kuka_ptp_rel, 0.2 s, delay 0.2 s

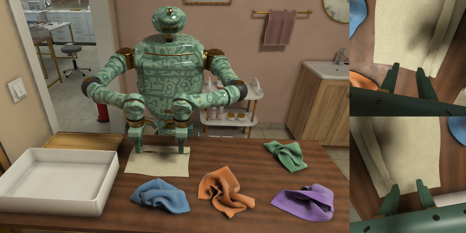R joints 89 22 -81 82 119 -114 8, 542 -97 73, -1 1 -100, 100 -1 -1, 34. L joints 89 20 -81 81 119 -115 8, 542 84 77, -1 0 -100, -100 1 1, 34. Torso joints 297. Base. Camera 1302 100 686, -86 -5 -51, -6 100 0

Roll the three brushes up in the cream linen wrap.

R: PTP_REL {A1 -1.00, A2 -4.56, A3 1.35, A4 -10.73, A5 -3.14, A6 1.70, A7 -7.19}
L: PTP_REL {A1 -0.93, A2 -4.01, A3 1.17, A4 -9.18, A5 -2.77, A6 1.30, A7 -6.01}
